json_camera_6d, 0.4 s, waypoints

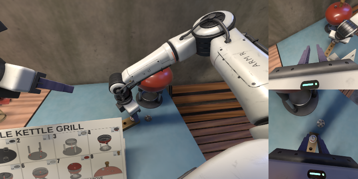R 0 144 567, 22 64 74, 57 53 -63, 35. L -238 -5 368, 21 16 96, 95 20 -24, 30. Base. Head -27 40. Camera 516, 0 -77 -64
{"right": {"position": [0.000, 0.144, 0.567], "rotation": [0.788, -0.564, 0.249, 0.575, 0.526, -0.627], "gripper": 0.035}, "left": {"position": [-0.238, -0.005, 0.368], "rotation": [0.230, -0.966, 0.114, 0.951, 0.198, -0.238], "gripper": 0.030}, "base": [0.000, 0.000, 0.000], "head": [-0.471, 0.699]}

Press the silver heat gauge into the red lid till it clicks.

{"right": {"position": [0.000, 0.114, 0.542], "rotation": [0.786, -0.567, 0.246, 0.576, 0.528, -0.624], "gripper": 0.026}, "left": {"position": [-0.238, -0.005, 0.367], "rotation": [0.230, -0.966, 0.115, 0.951, 0.198, -0.238], "gripper": 0.030}, "base": [0.000, 0.000, 0.000], "head": [-0.473, 0.698]}
